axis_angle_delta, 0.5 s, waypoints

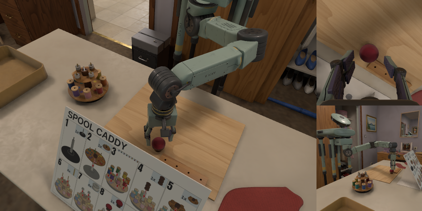R 784 131 83, 0 0 -100, -60 80 -1, 64. Base. Camera 1168 325 709, -60 -32 -73, -52 85 5

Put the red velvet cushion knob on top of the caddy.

position: -0.3 -0.3 -3.6
